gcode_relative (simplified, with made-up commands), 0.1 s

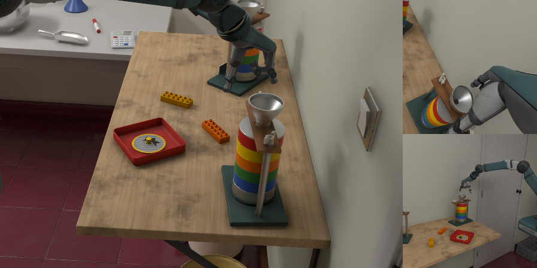R 601 402 311, 0 0 -100, 82 57 0, 64, tips 15 -7 125, 15 100 125, 7 44 74. Base. Camera 654 -562 815, -13 82 -55, 98 19 5

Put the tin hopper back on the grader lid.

G91 G1 X-19.0 Y-6.0 Z3.8 A-0.1 B0.1 C0.6 S63.8
